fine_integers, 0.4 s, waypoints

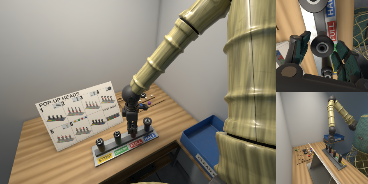R 522 -162 140, 0 0 -100, -93 37 0, 62. Base. Camera 130 -34 713, 72 -30 -63, -38 -93 0
52166,-16223,13964,17584,-26029,-25,6178,0,0,0

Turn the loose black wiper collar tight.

52197,-16225,13802,26547,-16765,-23,6179,3,1,-4
